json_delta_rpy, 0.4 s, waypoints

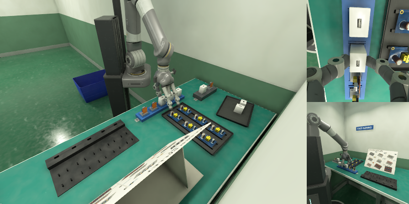R 244 -297 75, 2 -3 -100, 63 -77 4, 23, tips 0 -25 175, 30 99 175, 0 22 177, -30 99 175. Base. Camera 191 -987 564, 0 80 -61, 100 0 0

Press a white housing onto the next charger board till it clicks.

{"arm": {"position": {"x": -0.4, "y": 0.2, "z": -2.0}, "rotation": {"roll": 0.0, "pitch": -0.6, "yaw": 0.4}, "grip": 0.06, "thumb": {"thumb_x": 0.0, "thumb_y": 22.1, "thumb_z": -8.5}, "index": {"index_x": 0.0, "index_y": -0.1, "index_z": 0.1}, "middle": {"middle_x": 0.0, "middle_y": -33.9, "middle_z": -16.1}, "ring": {"ring_x": 0.0, "ring_y": -0.2, "ring_z": 0.1}}, "base": {"forward": 0.1, "left": 0.0, "turn_left": 0.0}}
